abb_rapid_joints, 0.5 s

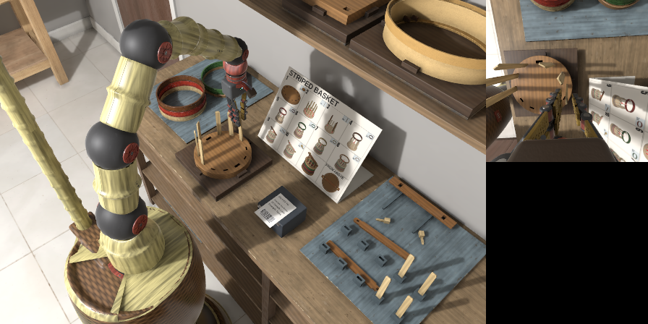R joints -14 13 24 93 -1 49 -69, 587 137 179, 2 -1 -100, 99 -11 2, 22. Torso joints 205. Base. Camera -149 -652 1223, 44 47 -77, 70 -71 -3
MoveAbsJ [-13.9,12.8,23.8,92.7,-0.7,49.4,-69.3], vmax, fine, tool0;
g_MoveTo 22.0;
Set_torso [205.0];
Set_base [0.0,0.0,0.0];

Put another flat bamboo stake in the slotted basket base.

MoveAbsJ [-8.6,8.1,22.8,95.2,-0.5,52.4,-74.9], vmax, fine, tool0;
